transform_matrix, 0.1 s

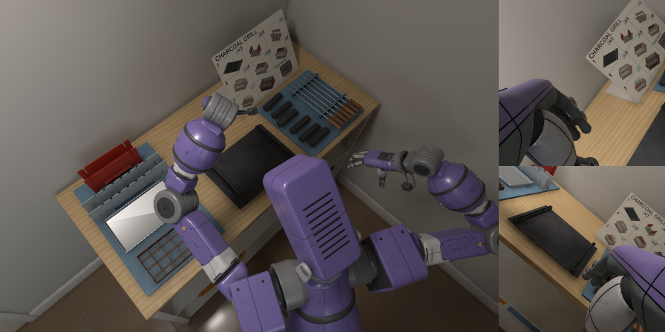R 319 -293 252, 0 1 -100, 82 57 0, 96, tips 15 -12 123, 21 106 124, 4 106 125, -13 107 122. L 561 131 402, 0 0 -100, -100 0 0, 29, tips 15 -25 124, 24 -69 125, 6 -69 125, -10 -40 66. Base. Camera -9 231 1222, 43 -15 -89, -30 -95 1
right matrix: -0.566 0.824 -0.003 0.319 0.824 0.566 0.007 -0.293 0.007 0.001 -1.000 0.252; gripper: 0.096; thumb: 0.015 -0.012 0.123; index: 0.021 0.106 0.124; middle: 0.004 0.106 0.125; ring: -0.013 0.107 0.122
left matrix: 0.000 -1.000 0.001 0.561 -1.000 0.000 -0.001 0.131 0.001 -0.001 -1.000 0.402; gripper: 0.029; thumb: 0.015 -0.025 0.124; index: 0.024 -0.069 0.125; middle: 0.006 -0.069 0.125; ring: -0.010 -0.040 0.066
base: 0.000 0.000 0.000

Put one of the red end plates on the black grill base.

right matrix: -0.566 0.824 -0.004 0.319 0.824 0.566 0.005 -0.292 0.006 0.000 -1.000 0.252
left matrix: -0.001 -1.000 0.001 0.561 -1.000 0.001 -0.003 0.132 0.003 -0.001 -1.000 0.401; gripper: 0.030; middle: 0.006 -0.070 0.125
base: 0.006 0.026 -0.062
